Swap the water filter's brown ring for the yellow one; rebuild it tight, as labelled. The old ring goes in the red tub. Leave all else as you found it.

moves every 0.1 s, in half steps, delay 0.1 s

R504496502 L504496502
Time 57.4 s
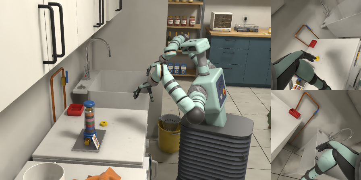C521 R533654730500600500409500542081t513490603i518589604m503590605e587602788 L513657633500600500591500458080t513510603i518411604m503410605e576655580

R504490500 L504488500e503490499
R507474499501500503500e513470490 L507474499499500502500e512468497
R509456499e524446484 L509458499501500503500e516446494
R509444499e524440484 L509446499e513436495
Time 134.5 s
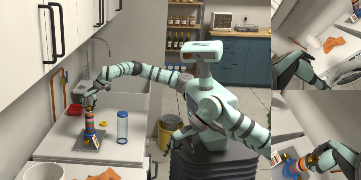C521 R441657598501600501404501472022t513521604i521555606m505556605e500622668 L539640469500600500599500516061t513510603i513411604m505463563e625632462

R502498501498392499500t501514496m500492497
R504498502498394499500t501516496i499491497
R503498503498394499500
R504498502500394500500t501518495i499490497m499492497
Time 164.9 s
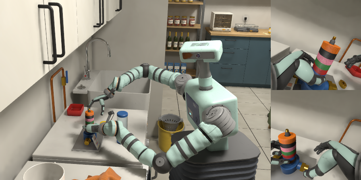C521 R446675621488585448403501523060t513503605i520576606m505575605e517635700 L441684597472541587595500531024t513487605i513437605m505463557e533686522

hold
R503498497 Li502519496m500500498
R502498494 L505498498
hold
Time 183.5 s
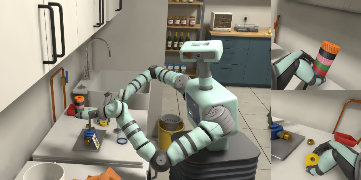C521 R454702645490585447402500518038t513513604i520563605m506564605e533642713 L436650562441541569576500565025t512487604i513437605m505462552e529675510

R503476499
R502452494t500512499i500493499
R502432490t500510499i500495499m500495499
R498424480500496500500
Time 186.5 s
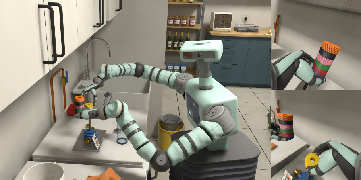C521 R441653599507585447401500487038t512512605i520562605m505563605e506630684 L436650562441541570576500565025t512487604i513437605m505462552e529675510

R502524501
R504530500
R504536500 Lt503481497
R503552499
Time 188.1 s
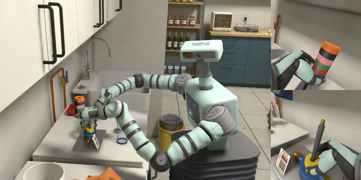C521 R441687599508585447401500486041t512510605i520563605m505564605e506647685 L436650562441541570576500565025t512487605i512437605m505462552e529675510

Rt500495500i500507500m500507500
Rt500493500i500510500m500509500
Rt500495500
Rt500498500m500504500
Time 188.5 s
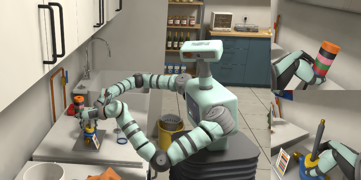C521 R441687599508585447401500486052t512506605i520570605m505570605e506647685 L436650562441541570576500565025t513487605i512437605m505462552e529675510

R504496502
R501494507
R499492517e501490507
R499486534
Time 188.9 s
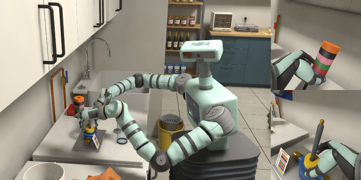C521 R441687599508585447401500486058t512504605i520574605m505574605e507647685 L436650562441541570576500565025t513487605i512437605m505462552e529675510

R497478549 Lt501482496
R496466561 L504494502500500500500
R499460565503500499500t500499500i500502500m500502500
R518468555511502500500 L506496507500502500500
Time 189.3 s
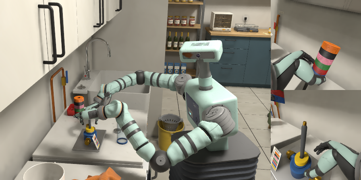C521 R439682612508585447401500486058t512504605i520574605m505574605e511642693 L436650562441541570576500565025t512487604i512437605m505462552e529675510

R540480543518502503500 L505498513500506500500
R563494526526502505500 L506498522500508500500
R579506514533502503500 L507498531500510500500
R588512509535502504500 L509498541500514500500
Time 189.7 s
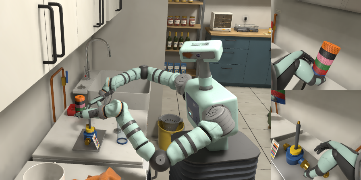C521 R449679620505592461401500488061t512503605i520576605m505576605e517635700 L437650566444541572579500561025t512487604i512437605m505462552e528675512

R588514507535502504500 L510498548500516500500
R586514508536502502500 L510500554500518500500
R581516508536502502500 L511500557502520501500e492490514
R567522506529502503500 L510500558501520503500e490488513
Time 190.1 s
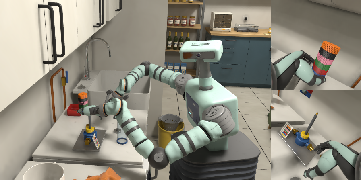C521 R465683623502599483401500490061t512503605i520576605m505576605e518632701 L438650576452541578585500552025t512487604i512437605m505462552e527675515

R549526501521502502500 L511500557500518500500
R528524501 L511500552500518500500
R511518500504500500500 L508498549502516501500
R505508498 L508498538500514500500
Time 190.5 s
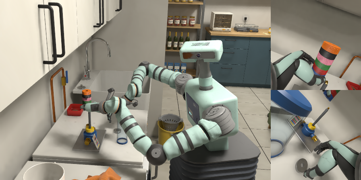C521 R476688625500600499400500491061t512503605i520576605m505576605e517633700 L441651589464541584592500540025t512487604i512437605m505462552e525673518

R503500497 L508498527500510500500
L507496518502506501500
L504496510500504500500
hold
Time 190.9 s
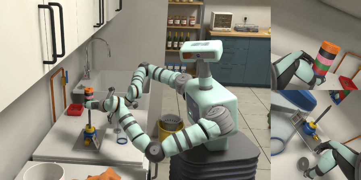C521 R476690625500600500400500491061t512503605i520576605m505576605e516633699 L442652597471540587595500532025t512487604i512437605m505462552e524671522

hold
hold
L503500497
L503504497
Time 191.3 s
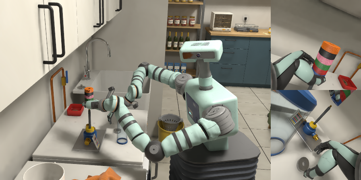C521 R476690625500600500400500491061t512503605i520576605m505576605e516633699 L442652597471541587595500531025t512487604i512437605m505462552e524671522

L504510500
L504514500
L503514497
L503512497
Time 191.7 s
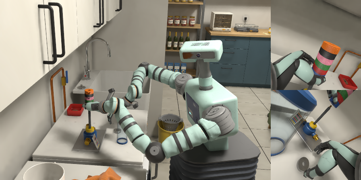C521 R476690625500600500400500491061t512503605i520576605m505576605e516633699 L442655597471541587595500531025t512487604i512437605m505462552e525673522

L503508499
L503506499
R503496499 L503506499
L503506499
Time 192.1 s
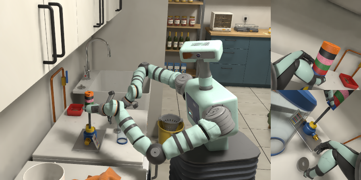C521 R476690625500600500400500491061t512503605i520576605m505576605e516633699 L442658597471541587595500531025t512487604i512437605m505462552e526675522

L503506497
L503506497
L503506497
L503506499
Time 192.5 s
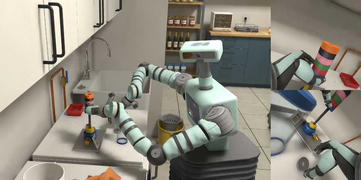C521 R476690625500600500400500491061t512503605i520576605m505576605e516633699 L442660597471541587595500531025t512487604i512437605m505462552e526676522

L503502499
L505500498
hold
hold
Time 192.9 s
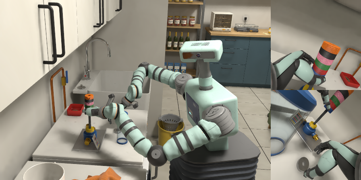C521 R476690625500600500400500491061t512503605i520576605m505576605e516633699 L442661597471541587595500531025t512487604i512437605m505462552e527677522

hold
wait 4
R503504499i500499500 L505500498
R503516497t501505500i500497500m500497500 L505508498
R503530497t500501500i500498500m500498500 L503520497
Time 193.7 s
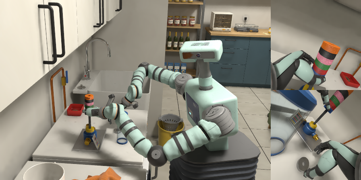C521 R476691625500600500400500491060t512503605i520576605m505576605e516635699 L442662597471541587595500531024t512486604i512436606m505462552e527677522

R503540497t500503500i500498500m500498500 L503530497
R503542497t500510500i500494500m500495499 L503534497
R503536499t500502500i500498500m500498500 L503538497
R503526499t500498500i500501500m501500500 L503538497
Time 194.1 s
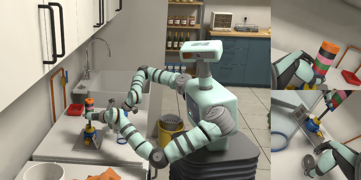C521 R476700625500600500400500491049t513510605i520571605m505572605e515640699 L442669597471541587595500531024t512486604i512436606m505462552e530681522

R503514499500500500500m500502500 L505536498
Rm500501500 L505536498e508510497
Rt500502500i500497500m500497500 L503534497
Rt500504500i500495500m500495500 L503532497
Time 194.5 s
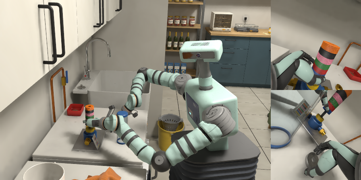C521 R476703625500600500400500491053t512507605i520573605m506572605e515642698 L442678597471541587595500531024t512486604i512436606m505462552e532685521

Ri500495500 L505526498
R503500499i500495500m500495500 L503514497
Rt500504500i500495500m500495500 L503506497t500487498i502515497
Ri500495500m500495500 Lt500496500i501505500
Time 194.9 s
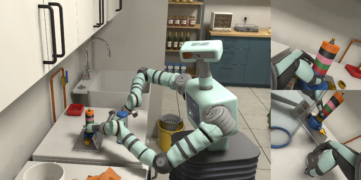C521 R476703625500600500400500491047t512508605i520568605m506568605e515642698 L442683597471541587595500531024t512486604i512436606m505462552e533686522

Ri500495500m500495500 L503500497t500501500i500499500
Rt500504500i500495500m500495500 Lt500501500
Rt500504500i500495500m500495500 Lt500502500i500499500
Rt500504500i500495500m500495500 Lt500502500i500498500
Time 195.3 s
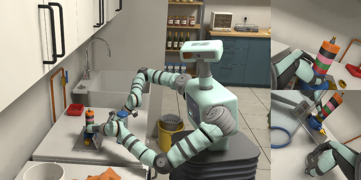C521 R476703625500600500400500491040t512509605i520562605m506562605e515642698 L442684597471541587595500531027t513488604i513434606m505462552e533687522

Rt500501500i500494500m500501500 Lt500505500i500494500m500500502
Ri500494500 Lt500509500i500490499m500501505
Rt501505499i499497499m500498499 Lt500507500i500493499
Rt501513498i499495498m500494498 Lm500500505
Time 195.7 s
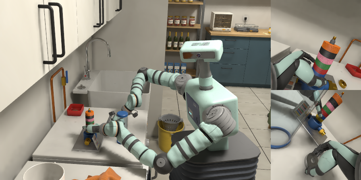C521 R476703625500600500400500491039t512509605i520560606m506562605e515642698 L442684597471541587595500531037t512494604i513426605m505463555e533687522

Rt501519497i499491497m499491497 Li500499500m500500505
Rt501519497i499490498m499491498 L502496501
R503498499t501519497i499489498 Lm500501503
Rm500492498
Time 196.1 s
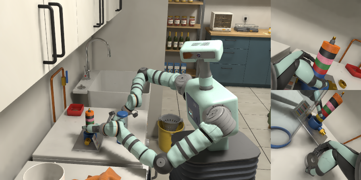C521 R476703625500600500400500491035t512511604i521559605m505559605e515642698 L442684597471541587595500531040t513497604i512424605m505464562e533686522

Lm500500501
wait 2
R503488499 L504494491
R503474499 L508492482
R503454497 L514488467
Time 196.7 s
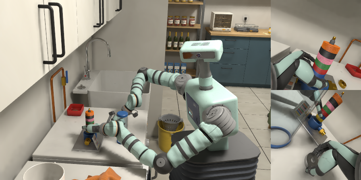C521 R476703625500600500400500491035t512511604i521559605m505559605e515641699 L442684597471541587595500531040t513497604i512424605m505463562e533687521

R502436496e500460500 L519482456
R495422491 L521478446
R488416486500498500500 L523476440
R478414480500496500500 L524466432
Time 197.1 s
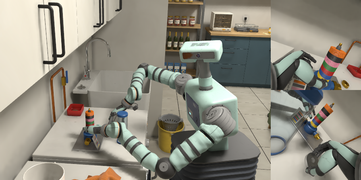C521 R475688624500600500400500491035t512511604i521559606m505558605e516631698 L446681586471541587595500532040t513497604i512424605m505463562e537687510

R470412474500494500500 L527460425e518478432
R466412473500494500500 L527458425e519472430
R465410470500494500500 L525460430
R467412471 L519468449
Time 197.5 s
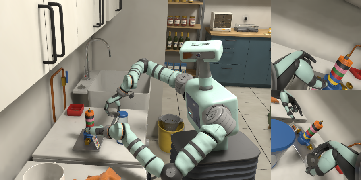C521 R469672619500600499401500487035t512511604i521559606m505559605e514625695 L450674572471541587595500532040t513497604i512424605m505463562e540684499

R466416473500496500500 L513478469
R464424472499494502500 L509488484
R459434468501492503500
R453456463501492503500
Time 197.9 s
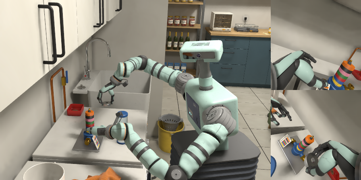C521 R461654613501600500401501483035t512511604i521559606m505559605e510619687 L453669564471541587595500531040t513497604i512424605m505463562e543681492

R448480459499492502500
R444496457499492502500
R446504458499492502500
R456510464499492502500
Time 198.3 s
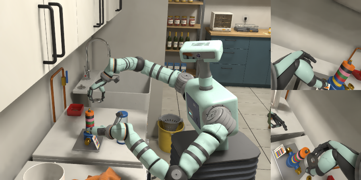C521 R449649604501600500403501477035t512511604i521559606m505559605e504619676 L453669564471541587595500531040t513497604i512424605m505463562e543681492

R468512473499494502500
R482512486
R493508495
R500502500
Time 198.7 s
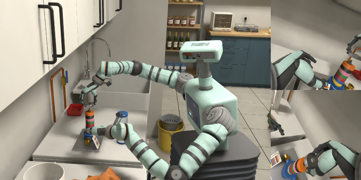C521 R441652598501600500404501473035t512511604i521559606m505559605e500623668 L453669563471540587595500531040t513497604i512424605m505463562e543681492

hold
hold
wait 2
R502498501
R503498503 L501498503
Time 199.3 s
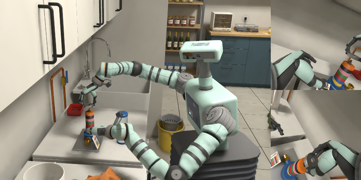C521 R440652598500600500404500473035t512511604i521559606m505559605e500623668 L453669563471541587595500531040t513497604i512424605m505463562e543681492

hold
hold
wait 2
R504498500
R506504500
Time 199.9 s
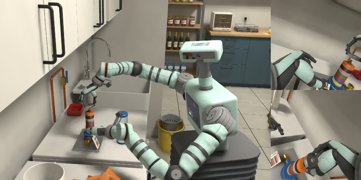C521 R440652598500600500404500473035t512511604i521559606m505559605e500623668 L453669564471541587595500531040t513497604i512424605m505463562e543681492

R506512502
R504514502
R502516501t503519497i497489497
R503516499
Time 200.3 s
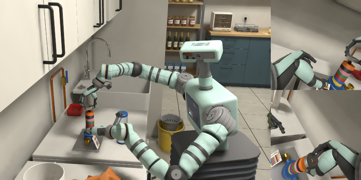C521 R441656598500600500404500473035t512511604i521559606m505559605e500625669 L453669564471541587595500531040t513497604i512424605m505463562e543681492

R504516500
R504512502
R504508502
hold
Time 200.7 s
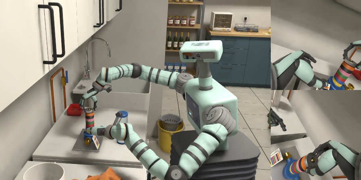C521 R441660598500600500404500473035t513511604i519559605m505558605e500627670 L453669564471541587595500531040t513497604i512424605m505463562e543681492

Rt500519497i499489497m501492498
R503498499
hold
hold
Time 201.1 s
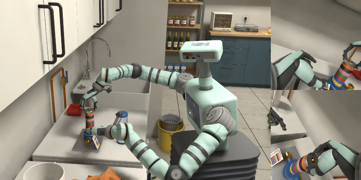C521 R441660598500600500404500473035t513511604i519559605m505558605e500627669 L453669564471541587595500531040t513497604i512424605m505463562e543681492

hold
Rt501512499i499493499m500495499
R504496500t500502500i500499500m500499500
Rt500499500i500501500m500501500
R502494501t500499500i500501500m500501500
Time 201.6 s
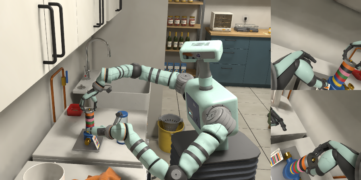C521 R441660598500600500404500473037t512510605i520560606m506560605e500627669 L453669564471541587595500531040t513497604i512424605m505463562e543681492

R502486501t500498500i500502500m500502500
R504478502t500498500i500502500m500502500
R503466503t501494500i500510500m500510500
R501456509500498500500t501499500i500505500m500506500
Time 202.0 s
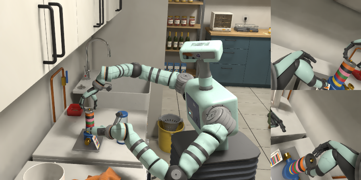C521 R441657598500600500404500473042t512508605i520562606m506562606e500626669 L453669564471540587595500531040t513497604i512424605m505463562e543681492

R497460527500496500500t501500500i500505500m500506500
R493472547500494500500t500503500
R488486569500490500500t500503500
R484496584500486500500
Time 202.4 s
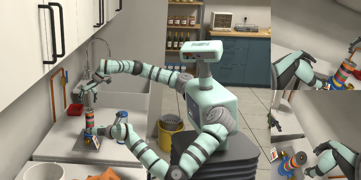C521 R439650608500600500405500468049t513508605i520569606m506570606e503623675 L453669564471540587595500531040t513497604i512424605m505463562e543681492

R485514583500488500500
R488534571502490501500
R492556555502492501500 L503496499
R495572543500494500500
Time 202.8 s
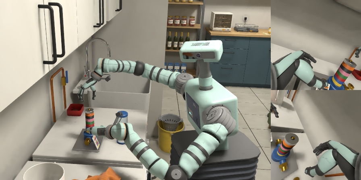C521 R436658624500600500408500460048t513509605i520569606m506570606e507629686 L453669564471541587595500531040t513497604i512424605m505463562e543681492

R494580539500494500500
R494584541500494500500
R494582539500494500500
R496578535500494500500
